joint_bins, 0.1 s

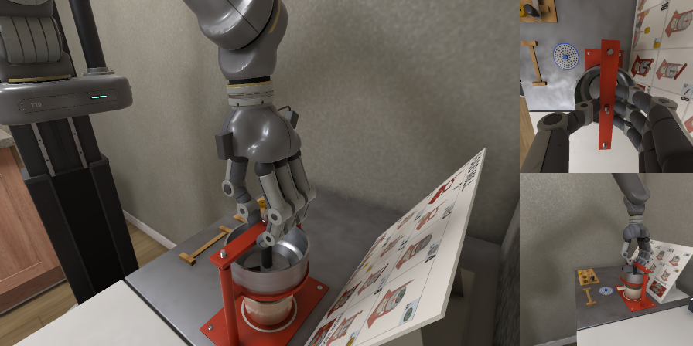R joints -5 49 14 88 -29 49 6, 674 163 187, 7 1 -100, 99 13 7, 20, tips 0 -21 174, 30 22 177, 0 22 178, -30 22 177. Torso joints 899. Base. Camera 943 -73 426, -69 59 -41, 67 74 -5

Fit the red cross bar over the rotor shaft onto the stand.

128 129 128 127 128 127 128 8 128 128 128 128 128 128 128 128 128 128 128 128 128 128 128 128
